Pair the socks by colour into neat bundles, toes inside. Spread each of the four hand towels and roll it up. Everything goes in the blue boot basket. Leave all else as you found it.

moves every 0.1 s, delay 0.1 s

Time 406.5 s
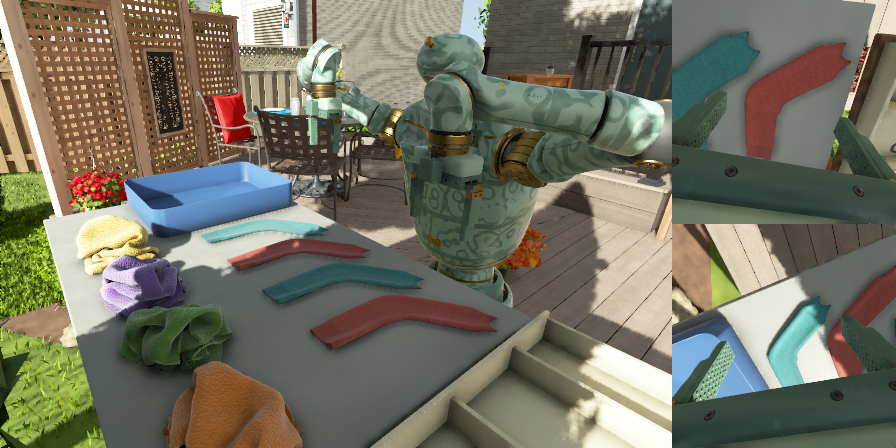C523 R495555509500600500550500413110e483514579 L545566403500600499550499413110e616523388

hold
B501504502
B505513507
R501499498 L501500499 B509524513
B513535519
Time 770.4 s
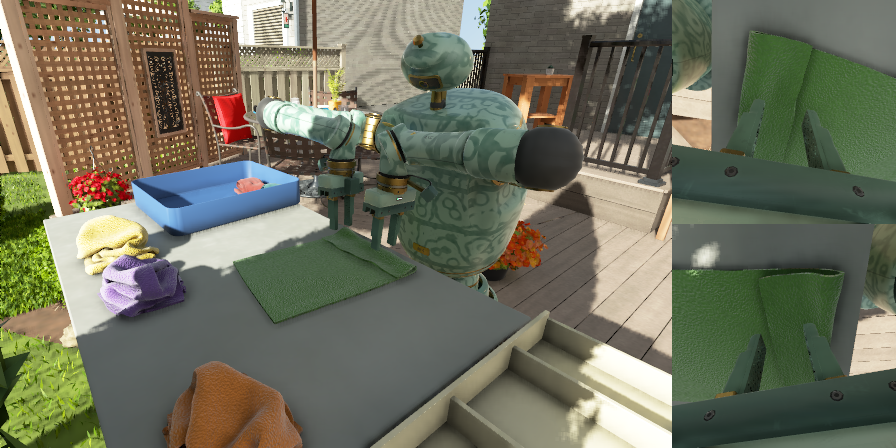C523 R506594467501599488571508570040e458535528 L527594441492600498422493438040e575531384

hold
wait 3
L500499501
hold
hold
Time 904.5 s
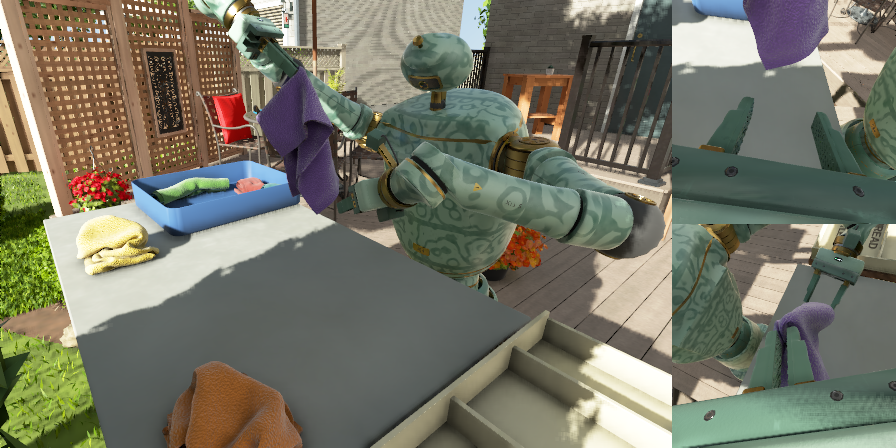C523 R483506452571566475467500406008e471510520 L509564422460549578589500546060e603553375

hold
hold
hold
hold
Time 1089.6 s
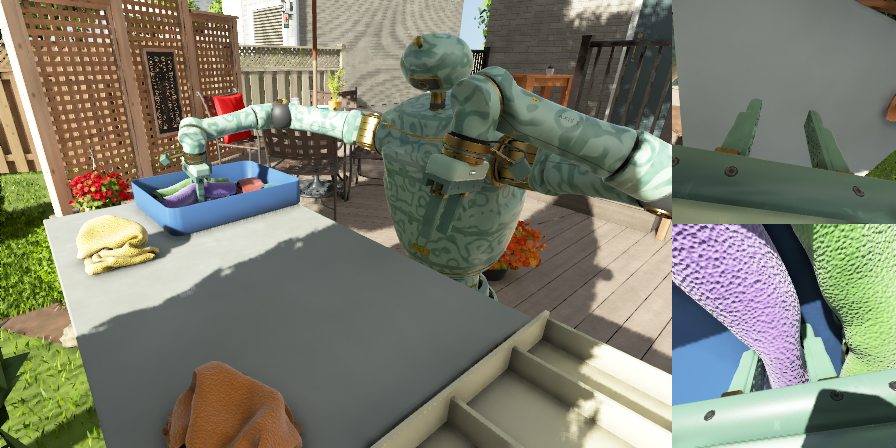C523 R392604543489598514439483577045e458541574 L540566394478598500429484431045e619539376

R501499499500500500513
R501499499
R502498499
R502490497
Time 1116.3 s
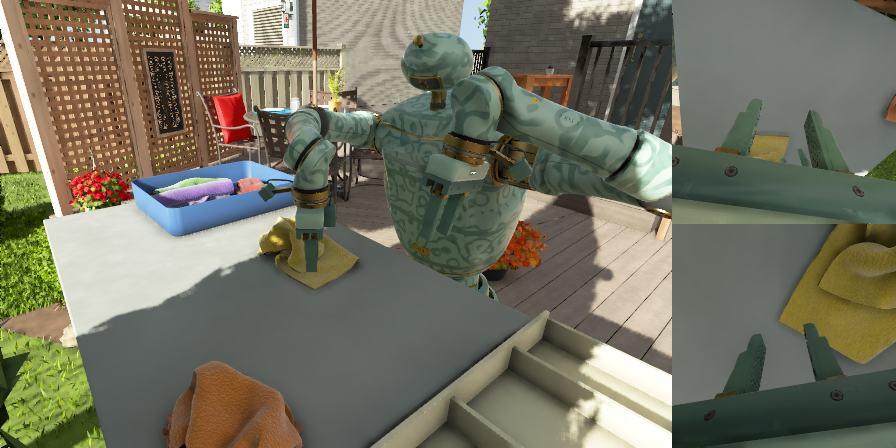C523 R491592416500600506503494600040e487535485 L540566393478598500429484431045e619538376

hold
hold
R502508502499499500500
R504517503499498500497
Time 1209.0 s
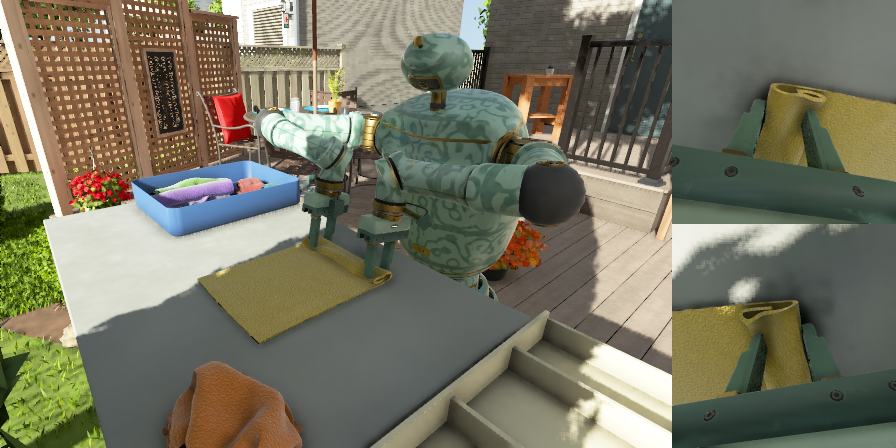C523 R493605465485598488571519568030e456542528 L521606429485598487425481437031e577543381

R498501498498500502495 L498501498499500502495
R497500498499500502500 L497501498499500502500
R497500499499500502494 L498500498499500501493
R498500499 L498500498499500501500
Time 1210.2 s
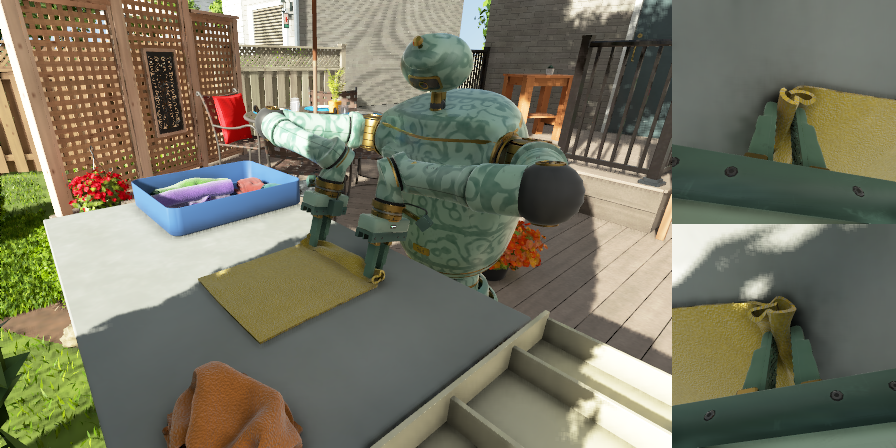C523 R491605463480597484570525567013e456542528 L519606428480597484426475438014e577543380

R499500500
R499500500500500500494 L500501499500500500494
hold
L500501500
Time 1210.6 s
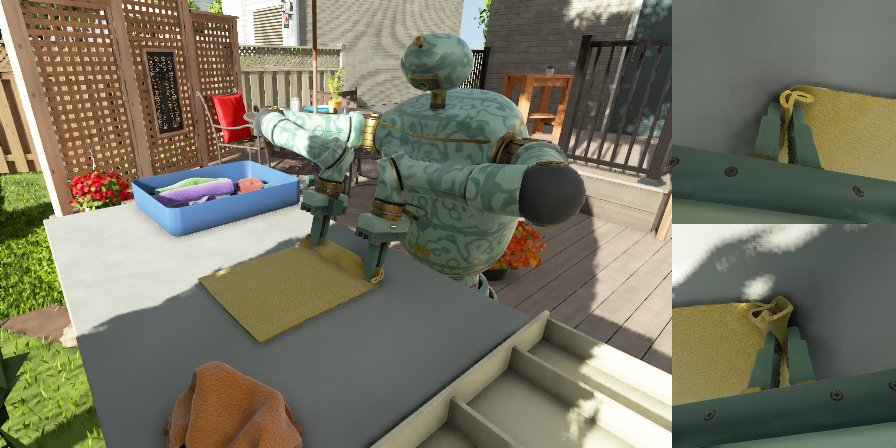C523 R490604463480597484570526567009e456541528 L519606427480597484426474438009e577543380

hold
R500501500500500500497
L501502500
hold
R500501501501500500497 L502501500500500499497
R504500504504500497497 L505500503503500496500
R508498507506500493500 L509498506506500492500
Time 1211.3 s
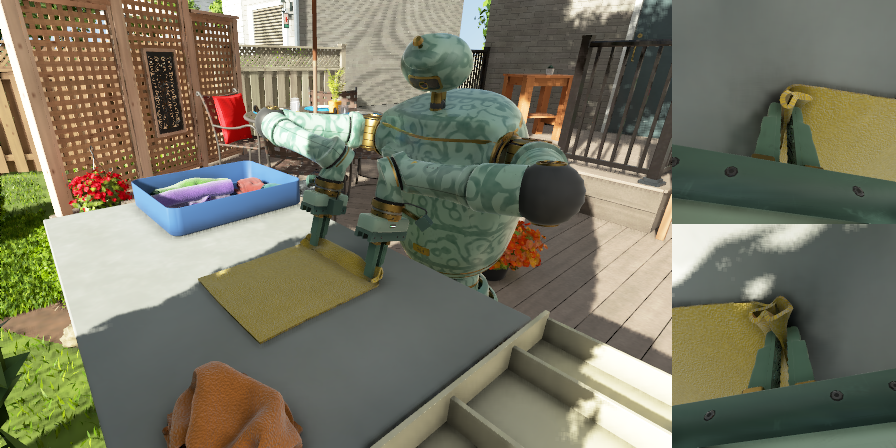C523 R491604464481597484570525567009e456541528 L519605428481597484426475438008e577543380

R510497508507501491500 L511497508507501491500
R510497509507501491500 L510496508507501491500
R510497508508500490500 L509496507507500490500
R509497507509500489500 L509496507508500490500
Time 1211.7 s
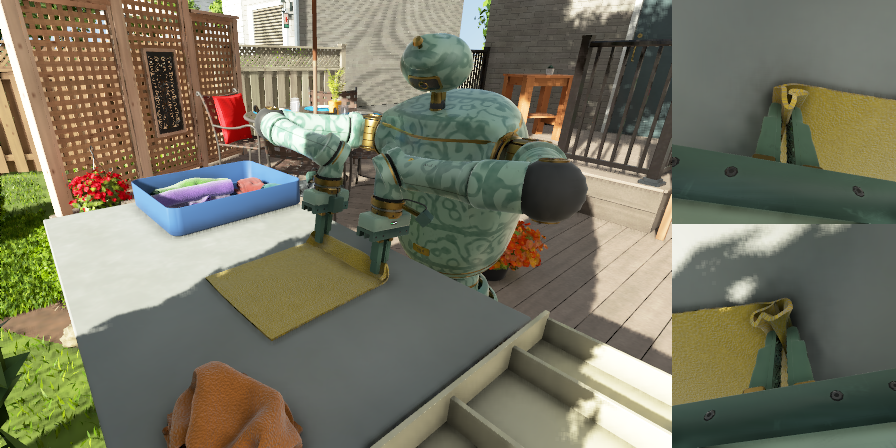C523 R495603467493600494572509569008e456542528 L523604431494600494423491437007e577541381

R509497507509500489500 L509496507509500490500
R509496507508500489500 L508495506509500489500
R505496504508500490500 L505495504509500489500
R501496501508500490500 L501496502509500489500
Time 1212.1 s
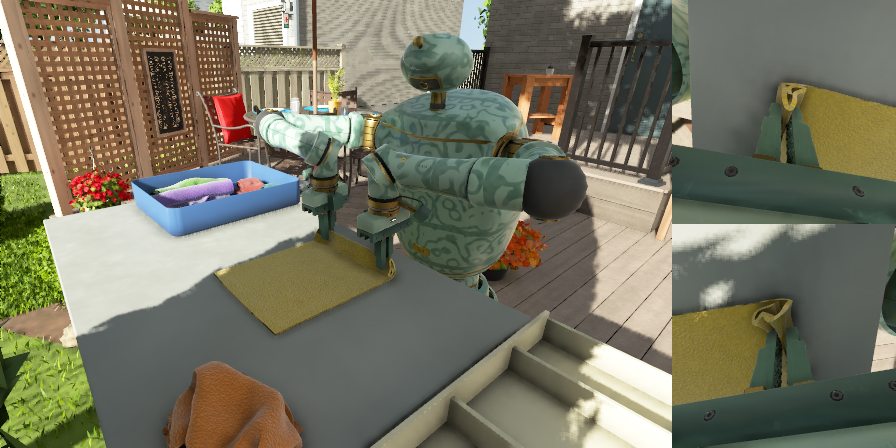C523 R498601470509599507572488569007e456544527 L527602433509599507423512437007e577541381

R500496500509500489500 L500496500508500489500
R499496500508500489500 L500496500508500490500
R499498500508500490500 L499497499508500491500
R498500499508500491500 L498499498508500491500
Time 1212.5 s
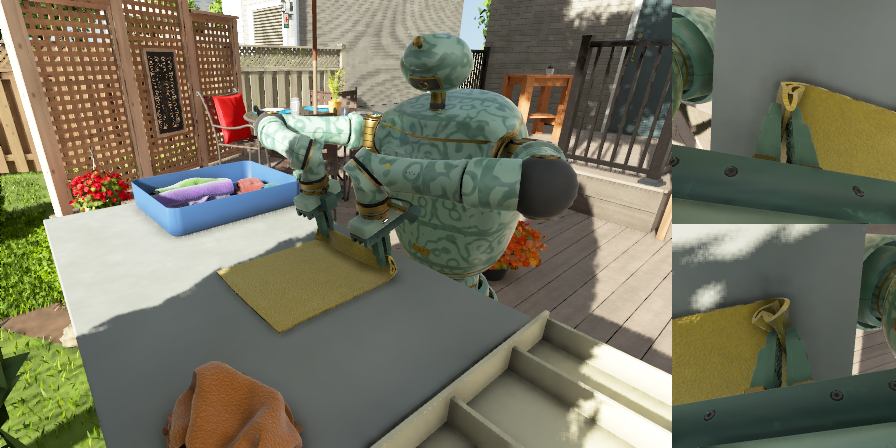C523 R498600469525595520568468566007e457545525 L527601433525595520427532440007e574542382

R498500498507500491500 L497500498507500490500
R497500498507501492500 L497501497507500491500
R494502496506500493500 L495501496506500493500
R492502494504500495500 L492502493504500495500
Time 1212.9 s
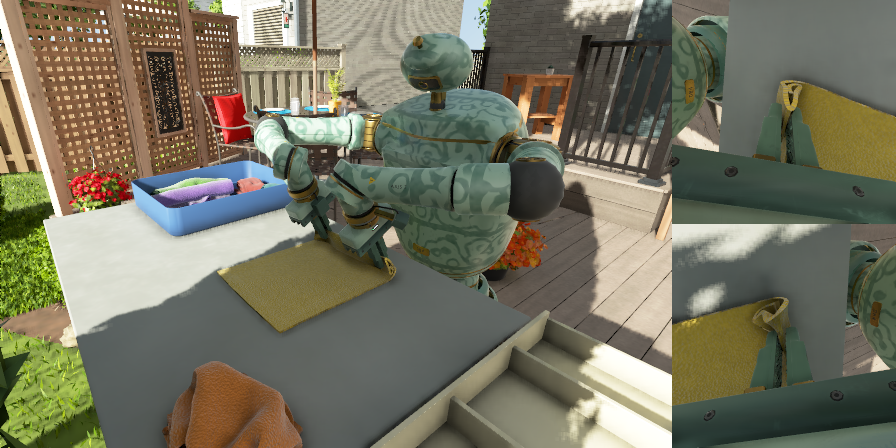C523 R496600468537588530563452561007e458546521 L525601432537588530432548444007e570543384

R492503494503500497500 L492503493502500497500
R493503495 L494503495501500498500
R495503496500500499500 L495503496501500499500
R495503497500500500509 L495503496500500500508
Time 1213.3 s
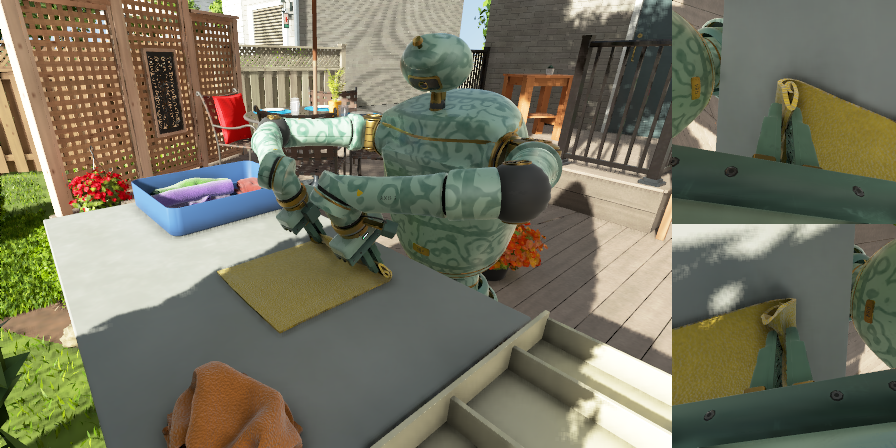C523 R493601465541585533561447560007e459547518 L522602429542585533435553446007e567545385

R495502497498500502500 L495502496498500502500
R496500496496500505514 L495501496496500504515
R496499496496500506500 L496499497495500506500
R495499496496500506505 L496499496495500506505
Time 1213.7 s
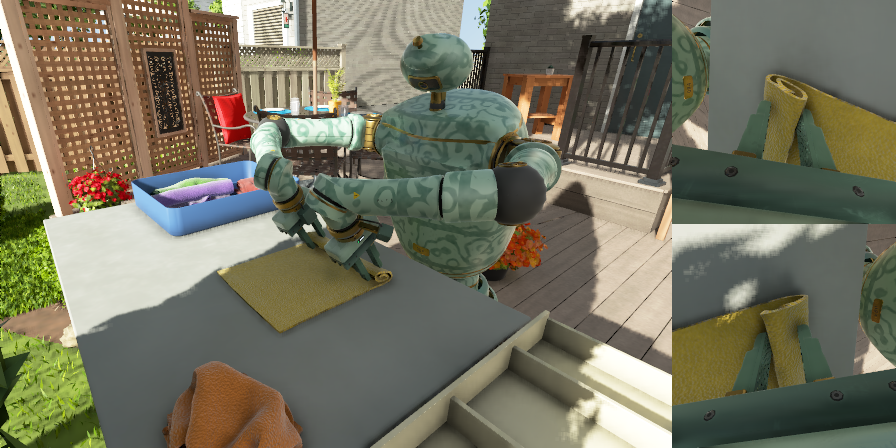C523 R491602464537588530563452561030e459546518 L519603427538587530433548444030e567545385

R495499496496500505500 L495499495496500505500
R494499496497500504505 L494499496497500504505
R494499496497500503500 L494499496497500503500
R494498495497500504504 L494498494497500504505
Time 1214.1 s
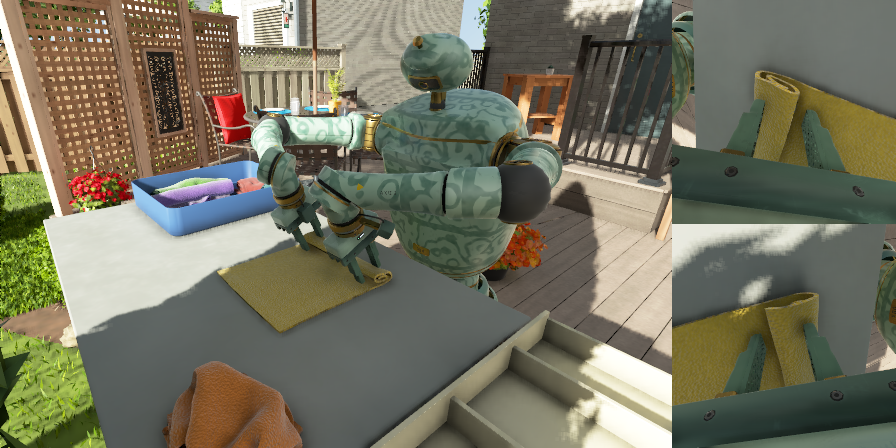C523 R488602462531591526566460564040e459545519 L517603425532591525430540442040e568544385

R491498493496500505500 L492498493496500505500
R490497492495500507500 L491497492495500507500
R493494494494500508500 L492494495494500508500
R497490497493500509505 L496490497493500508504
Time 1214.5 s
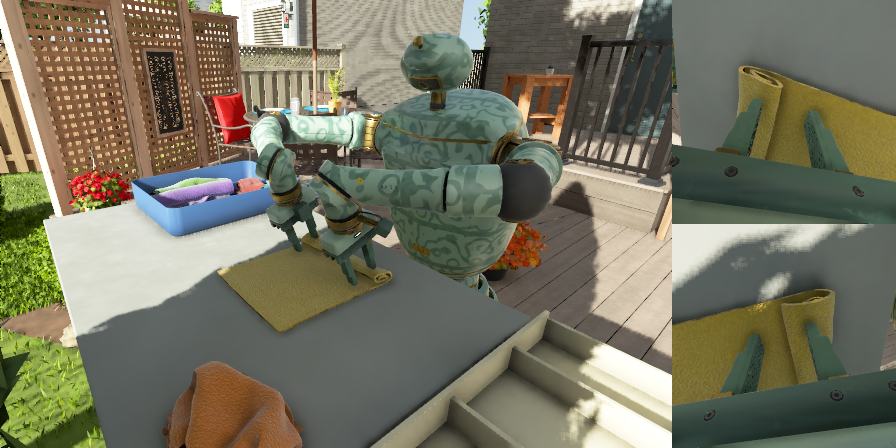C523 R484601459523595520569470566044e459542519 L513602422524595519427530439045e569543385

R498488499493500509500 L499489499493500508500
R499489500493500509500 L500489500493500509500
R505491503492500509500 L505491503492500510500
R510493507491500511503 L510493508491500512504
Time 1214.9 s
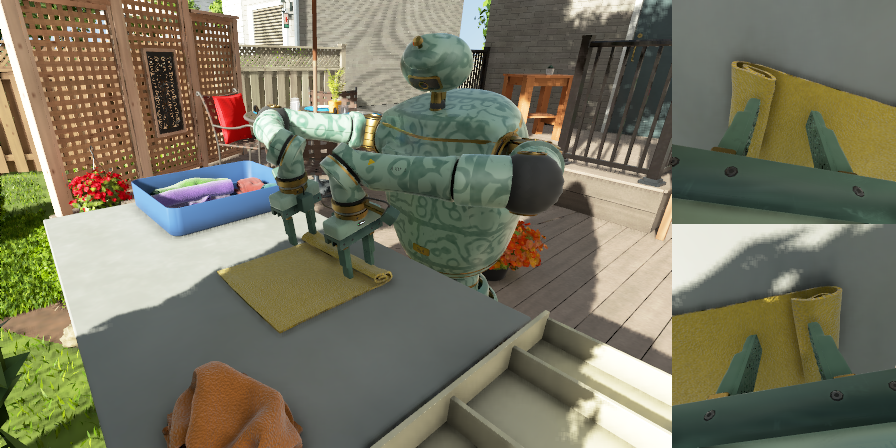C523 R484597458510599509572487568049e458539524 L512597422511599508424514437049e573539383

R512494510490500512500 L512494510490500512500
R512494510490500512500 L512495510490500511500
R512493509491500512500 L512495510491500511500
R512493508492500510500 L512494509492500511500
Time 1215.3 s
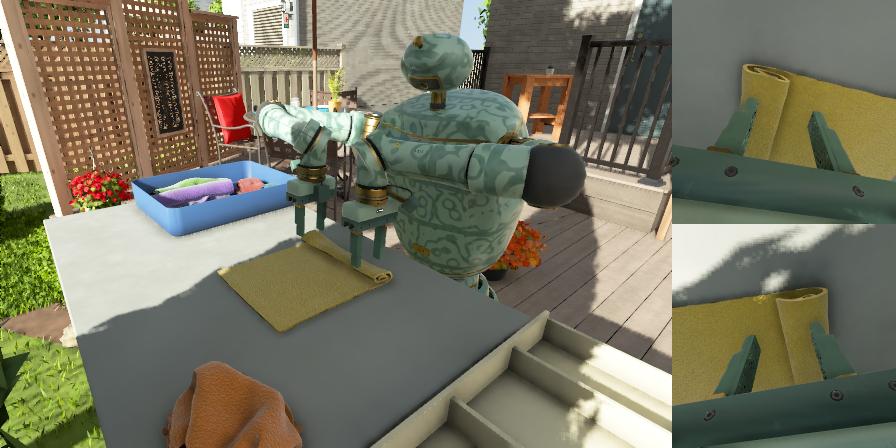C523 R488594462492599494572511568052e457536528 L517595426493599493423490437053e578536381

R508496506495499506500e501492503 L508496505495500507500
R502499502498499502503
R500500500500500500500
hold
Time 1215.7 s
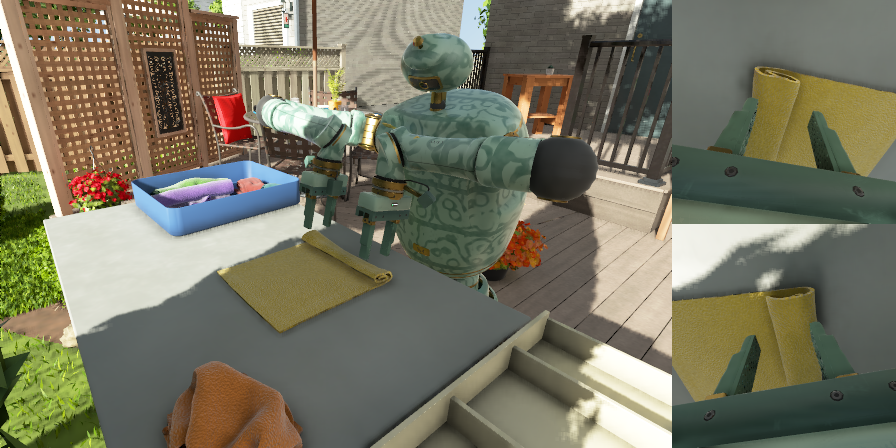C523 R491593464484598487571521568055e457534529 L520594427484598487425480438053e579535381

hold
L500499501
hold
hold
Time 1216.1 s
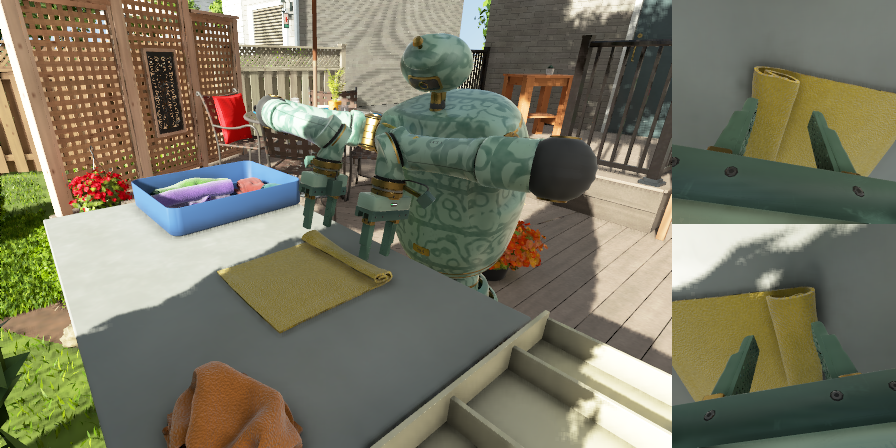C523 R491593464484598487571520568055e457534529 L520594428484598488424480438053e579534381

hold
R507512504499500501495 L506511506498500501497
R512523507499500502500 L510522510497500502500
R508521505 L507521508
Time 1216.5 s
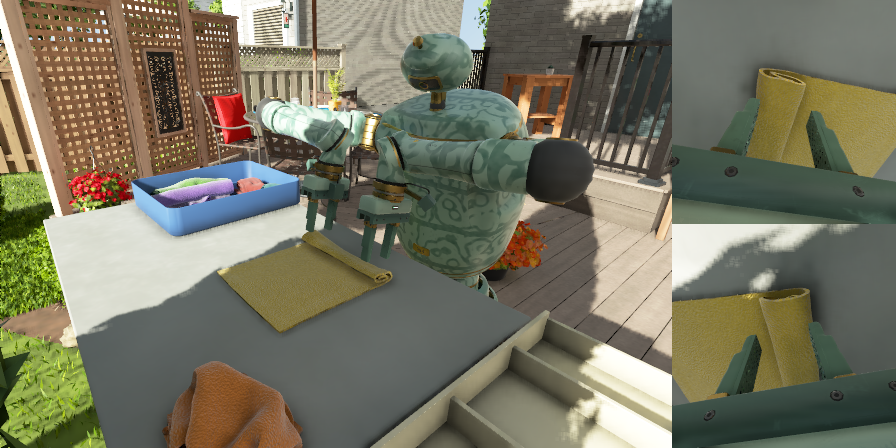C523 R493598465483598487570522567050e457537528 L522599430483597485425477438050e578536381

R503515502 L502515503500500501500
R501513501 L501513501
R500512500499500500495 L501512500500500500495
R499507499499500501500 L500508499499500501500
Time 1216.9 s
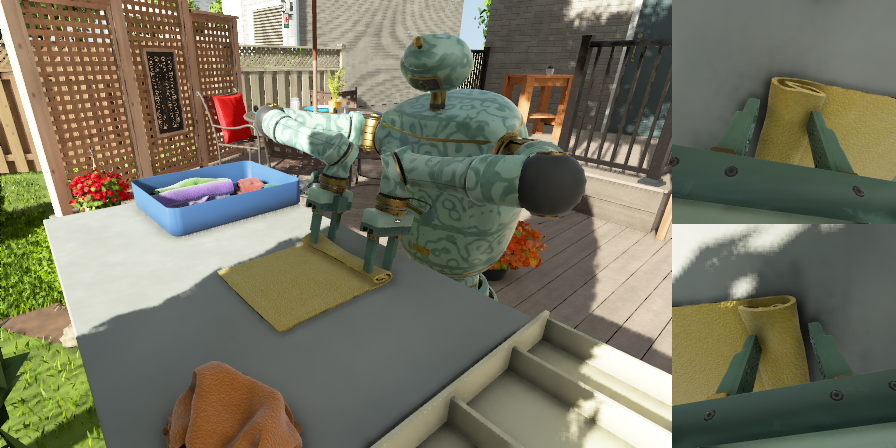C523 R494604466482597486570522567045e457541527 L522605430482597485425477438045e577541381

R498502499499500502494 L498502499498500502494
R498500499498500503500 L498500499498500502500
R498500499498500503492 L498500498498500502493
R498500498498500502500 L498500498498500503500
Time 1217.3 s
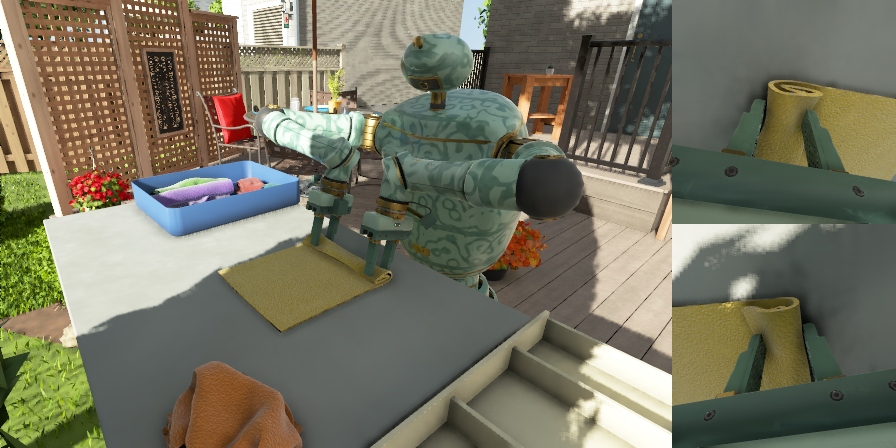C523 R493605465479596484570527567031e457540527 L522606430479596482426473439032e576541381

R498499498498500502496 L498500498499500503495
R498499498498500502500 L498499498499500502500
R498499499499500502495 L499499499499500501494
R498499499 L499500499499500501500
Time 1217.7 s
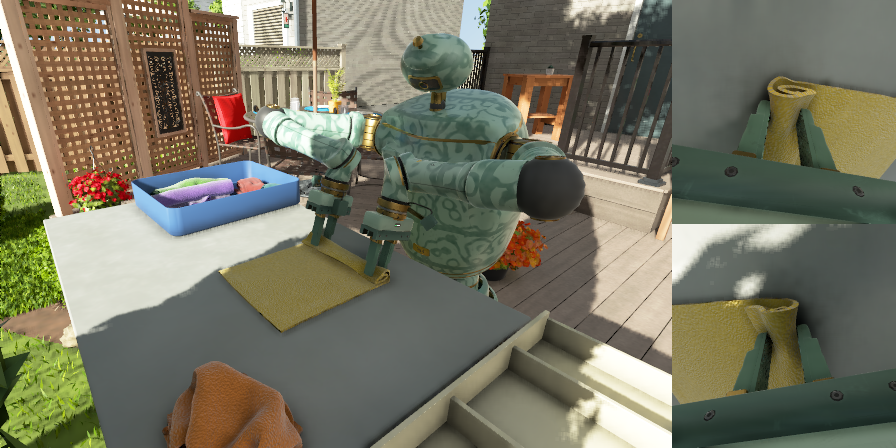C523 R492605464476595481569530566023e457540527 L521605429476595481427469439023e577541381

R498500499499500501494 L499500499499500501494
R498500499499500501500 L498500498499500501500
R498500500499500501500 L498500499499500501500
R499500500
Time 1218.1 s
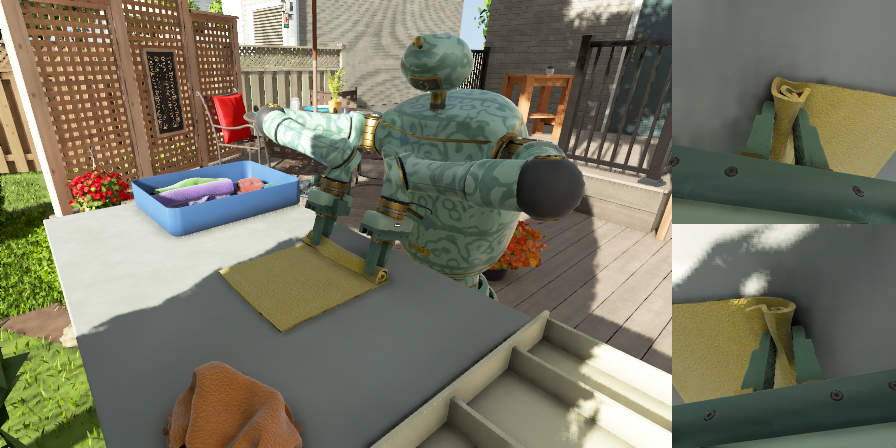C523 R492604464475595480568532566018e457540527 L520605428474594479427467440020e576541381

R500500500500500501500
R500500500500500501493 L500500499499500500492
hold
R499500500 L500500500500500500500
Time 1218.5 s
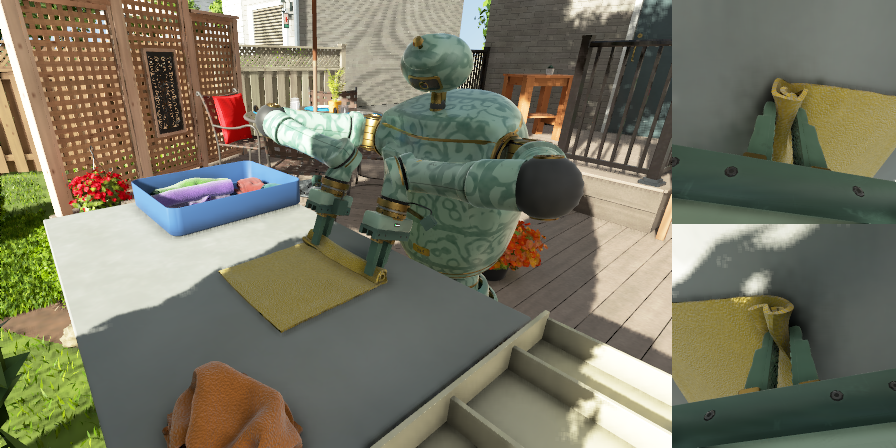C523 R492604464474594479568533566013e457540527 L520605428474594479427466440017e576541381

R499500500501500500495 L500500500500500500492
R499501500501500500495 L500499499
hold
hold
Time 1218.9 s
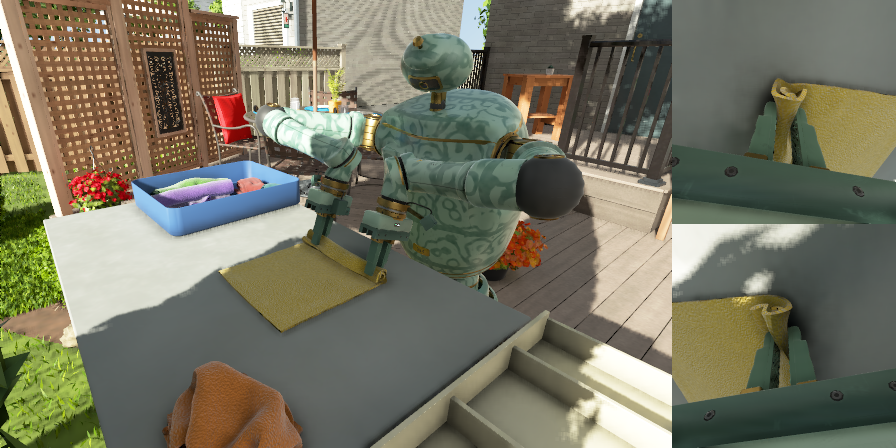C523 R491604463474594480568533566011e457539526 L520605428474594479427466440016e576541381

hold
R502499503503500496496 L502498502504500496500
R505497505506501492500 L505496505507500492500
R507496506507501490500 L506495506508500491500
R507495506507500490500 L507494506508500491500
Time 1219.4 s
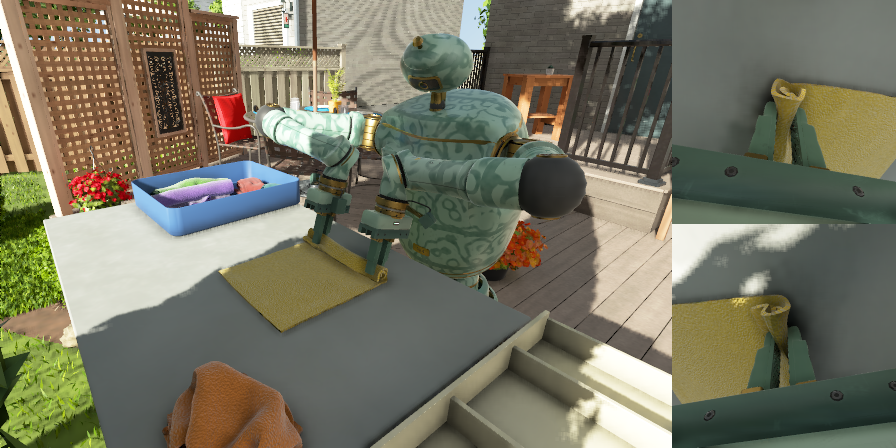C523 R493603465481597485571524567010e456540527 L521604429481597485425476438016e577540381

R506495505508500490500 L507494505508500490500
R505495504509500489500 L506494504508500489500
R506494504509500489500 L505494504509500489500e499502500
R506494504508500489495 L505494504509500490500
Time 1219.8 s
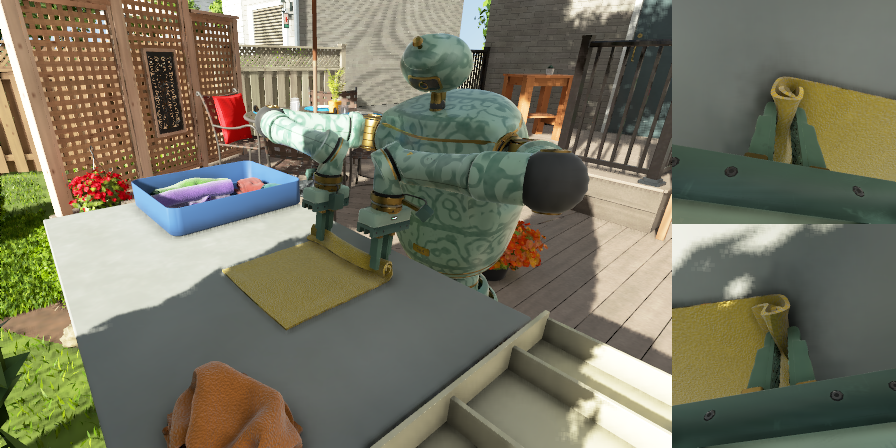C523 R495601467497600497573504569010e456541528 L524601431496600497423495437016e577539381

R505494504508500489500 L505494504508500489500
R505494504509500489500 L505494504508500489500
R503496503509500489500 L503496503509499489500
R502498502509500489500 L502498501509499489500
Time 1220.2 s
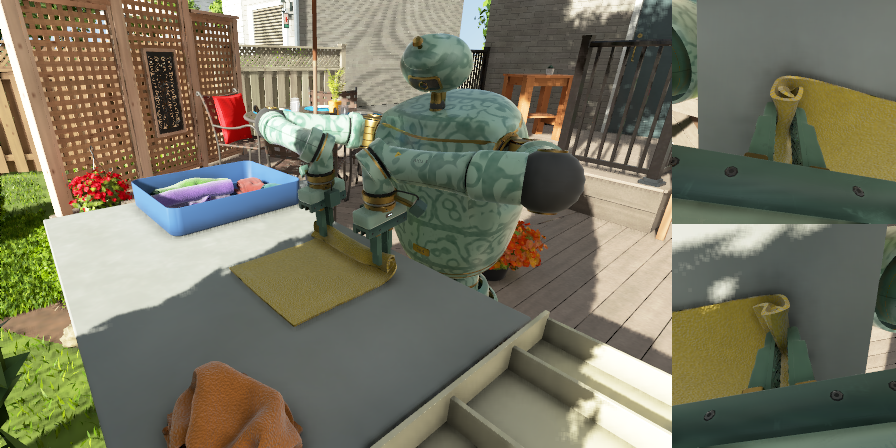C523 R497598468513599510571483568009e457542526 L525599433513599510424516437016e576539382

R501499501509500490500 L501499501508500490500
R501499501509500490500 L501499501508500490500
R502499501508500489500 L501498501508500489500
R501499501508500489500 L501499500508500489500
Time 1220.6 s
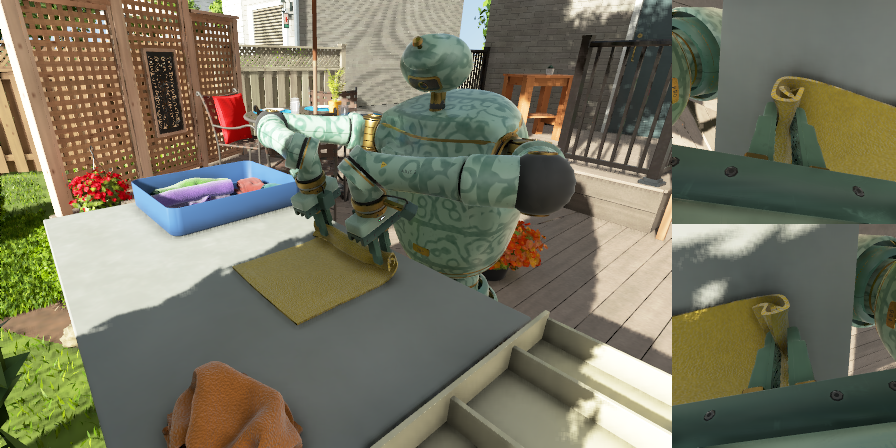C523 R498598468528593523567464565009e457544523 L526599433528593523429537440012e572540383

R499502500508500490500 L499502499508500490496
R497506498507500491500 L497505498507500492500
R494506496505500495500 L495506496504500495500
R492504495 L494505494
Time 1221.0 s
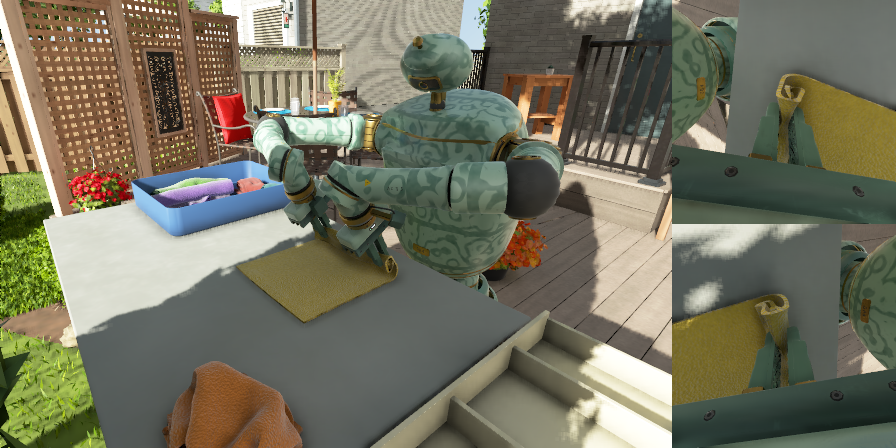C523 R496600468541585533561447560009e458546520 L525600432541585533435553445011e569543384

R493503495 L495503495
R495502496 L496502497
R496502497 L496502497
R496502497500500500510 L497502497500500500510
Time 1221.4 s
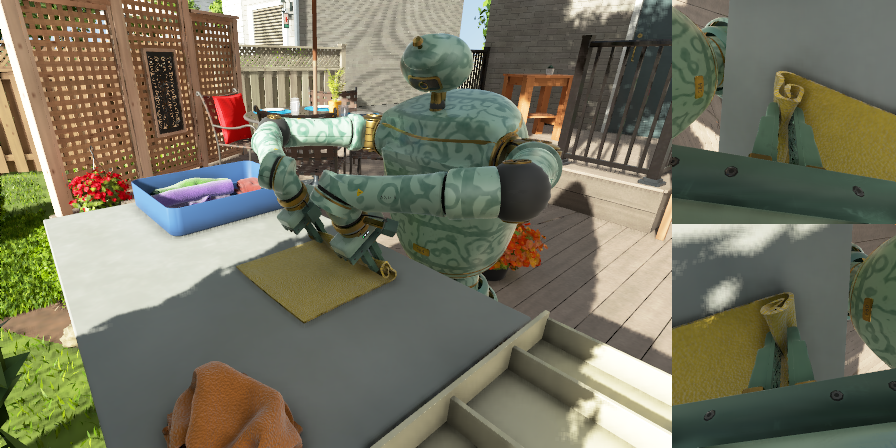C523 R494601465541585533561447559009e459546518 L522602430542585533435553445011e567544385

R496501497499500501508 L497501497498500502500
R496500497498500502517 L496500497496500505520
R496499497497500503500 L495499496495500506500
R495499496498500503508 L495500496496500506504
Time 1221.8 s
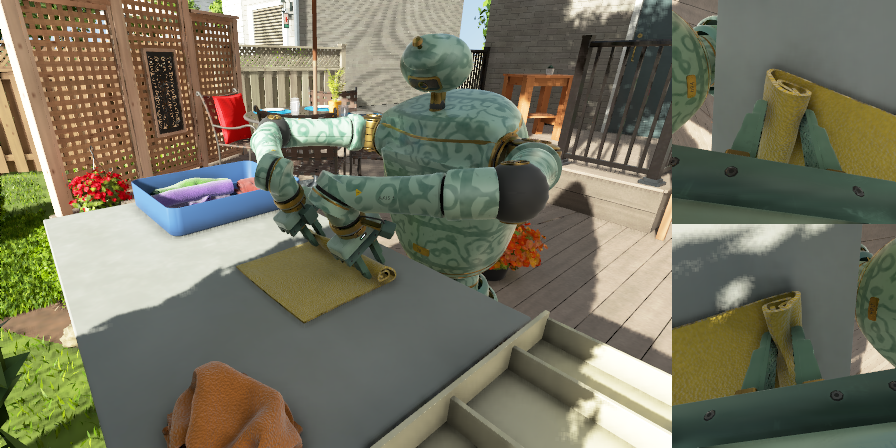C523 R492602464540586532562449560032e459546518 L520602429538588530433548444037e568544385

R495499496498500503500 L494500495497500504500
R495499495498500503505 L494499494498500502505
R494498495498500503500 L494498494498500502500
R494498495498500503500 L494498494498500503500
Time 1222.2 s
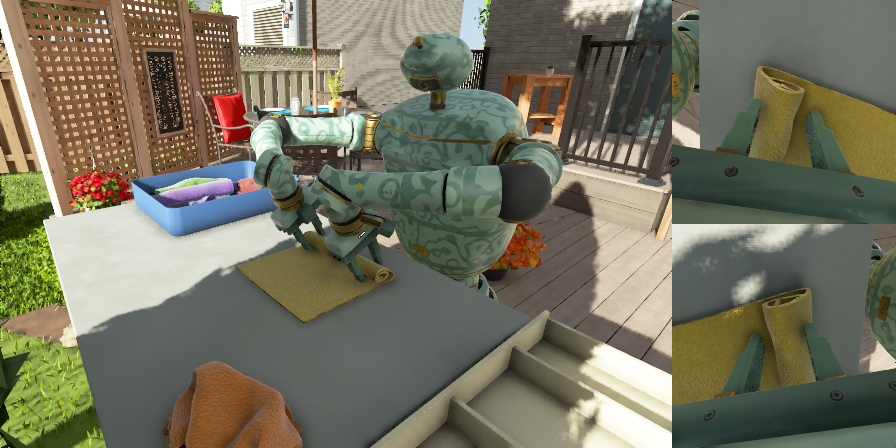C523 R489601462536589529564454562041e460545517 L518602426533591526430542442046e568543385

R494499495497500504500 L494498495498500503500
R494499494496500504505 L494499495497500504504
R494499494496500504500 L494499495496500504500
R495498495496500505500 L495498495496500504500
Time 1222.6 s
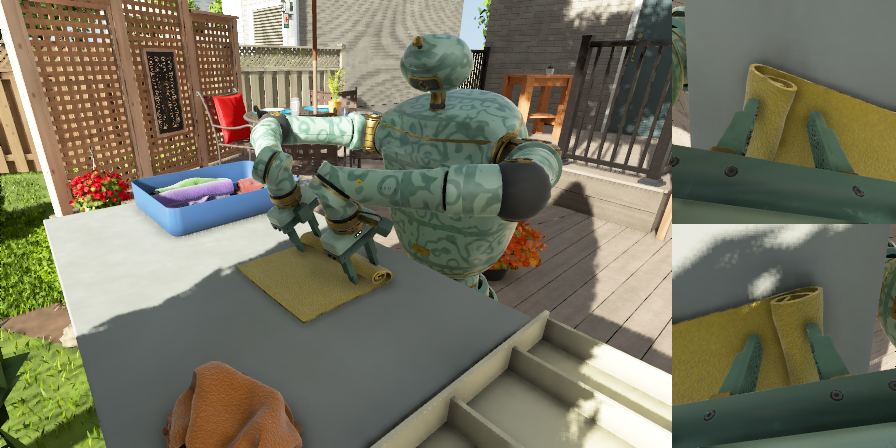C523 R486601459531592525566460564046e460543517 L515602424528593523428536440050e568543385

R496495497494500508500 L496495497495500507500
R497491498492500510500 L498491498493500509500
R498488498491500511500 L499488499492500510500
R498488498491500512503 L499488500492500510500
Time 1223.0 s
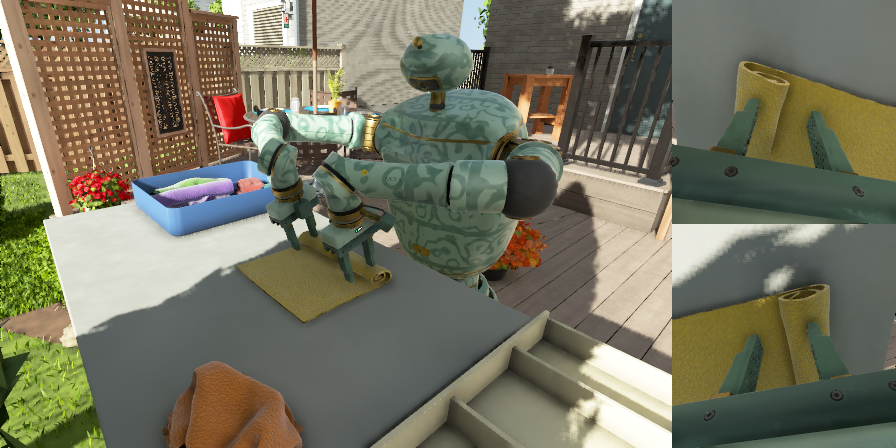C523 R484598457519597515570476567046e459540520 L513599422518597514425523438050e571540384

R501491501490500512500 L503491502492500510500
R506492504490500512500 L506493504491500511500
R508493506491500511500 L508493506490500512500
R508493505491500511503 L508493506490500512503
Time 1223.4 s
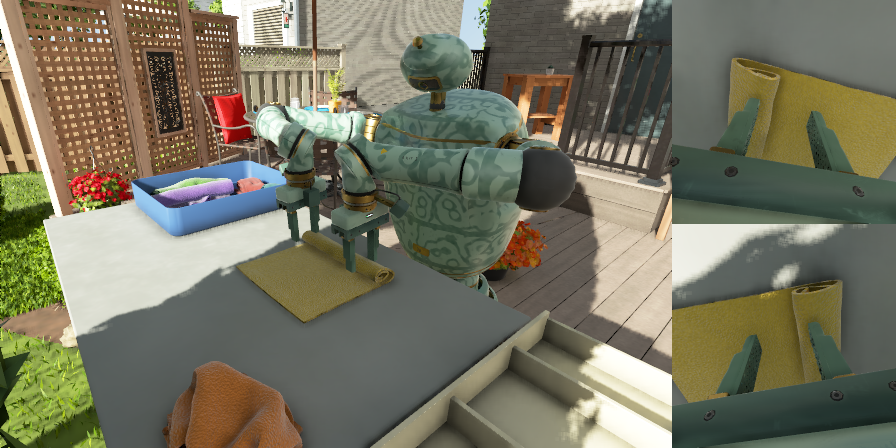C523 R486595458501600501573499569049e458537525 L514595423501600501423502436050e576537382

R508493505490500512500 L508494506491500512500
R507493505491500511500e501489506 L507494505492500511500
R505495504495500507500 L505495503495500506500
L502498502498500501500
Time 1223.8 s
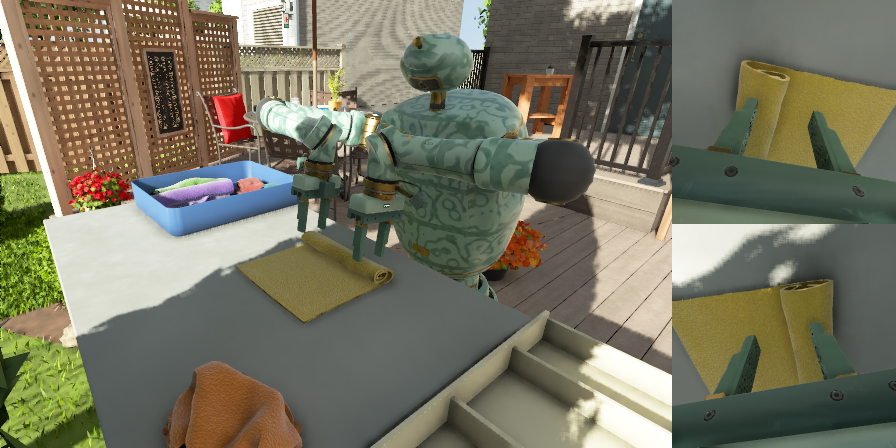C523 R488592460485598487571520567052e458533528 L517593425484598488425480437053e579534381

hold
L500500500500500500500
hold
hold
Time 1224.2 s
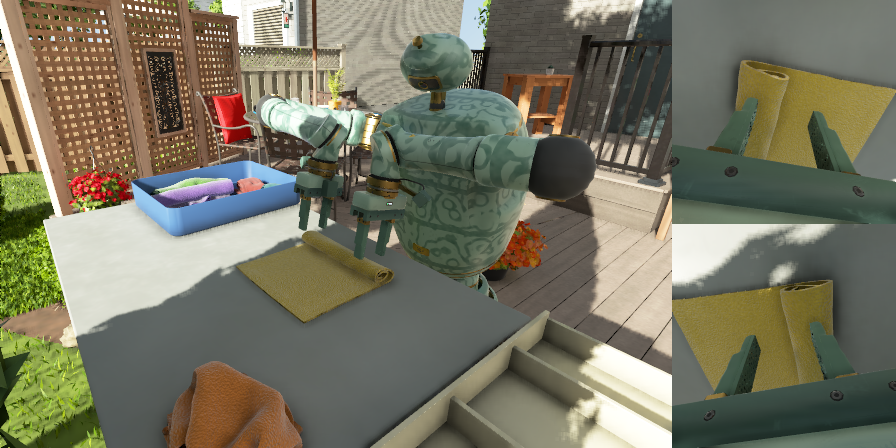C523 R489592460484598487571521567052e458533528 L517593425484598487425479437053e579534381

hold
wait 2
R506506505499500501500 L506506505499500501500
R511512510498499503500 L510513510497500503500
R513514512497499504500 L512516513497500503500
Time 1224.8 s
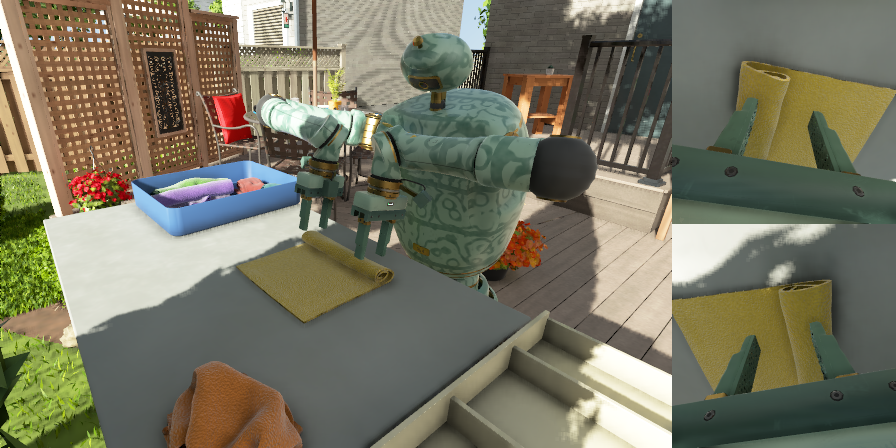C523 R490594462483598486571522567052e458534528 L519595427483598486425478438053e579535381

R513514511498500503500 L512515512498500503500
R508514507 L507514507498500502500
R503514502 L503513502
R501514501500500500500 L501514501
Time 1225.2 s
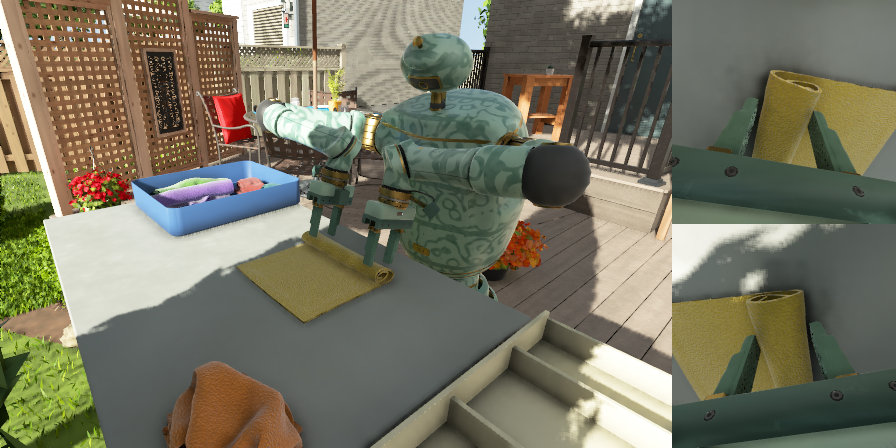C523 R494600465479596484570526567052e457538527 L523601431479596483426473439053e577538381

R500512500499500501495 L500512500500500500495
R500507500 L499507499500500501500
R499502499499500502490 L499502499499500502494
R498501499498500502500 L498501498498500502500
